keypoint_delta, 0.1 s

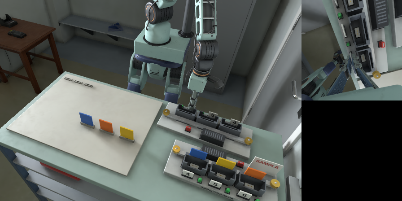R 214 681 677, 0 100 0, -40 0 -92, 4. Base. Camera 1616, 3 70 72, 100 -5 0

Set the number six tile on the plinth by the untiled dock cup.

R500500500504500508496500492 B500500500
